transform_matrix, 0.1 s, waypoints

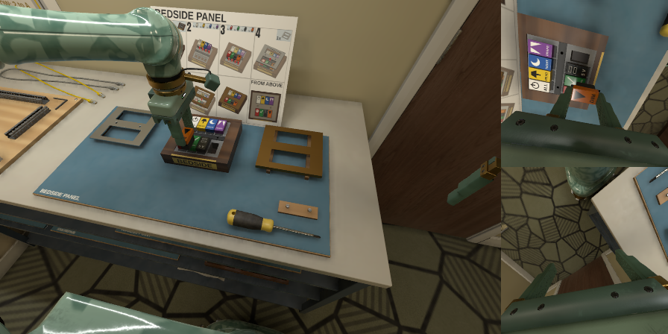R 377 -329 164, 0 1 -100, 39 92 1, 110. L 502 250 111, 0 0 -100, -100 -1 0, 44. Base. Head 12 52. Camera 157 16 473, 60 13 -79, 21 -98 0
right matrix: -0.919 0.395 0.002 0.377 0.395 0.919 0.008 -0.329 0.002 0.008 -1.000 0.164; gripper: 0.110
left matrix: 0.006 -1.000 -0.003 0.502 -1.000 -0.006 0.002 0.250 -0.002 0.003 -1.000 0.111; gripper: 0.044
base: 0.000 0.000 0.000
head: 0.208 0.908

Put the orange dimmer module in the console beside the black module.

right matrix: -0.919 0.395 0.001 0.378 0.395 0.919 0.010 -0.329 0.003 0.009 -1.000 0.164
left matrix: 0.016 -1.000 0.005 0.526 -1.000 -0.016 -0.003 0.194 0.003 -0.005 -1.000 0.110; gripper: 0.036
head: 0.203 0.907
